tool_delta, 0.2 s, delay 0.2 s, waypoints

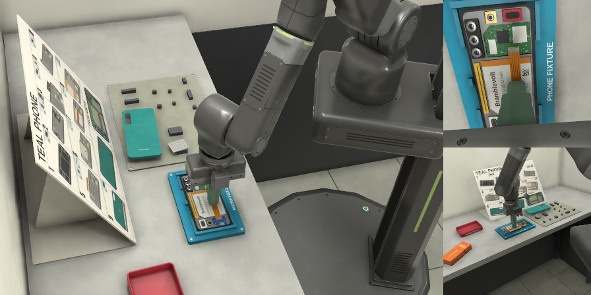R 45 1035 888, 0 100 0, 96 0 28, 0. Camera 1060, 4 71 71, 100 -6 0

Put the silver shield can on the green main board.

R518497477500499500537
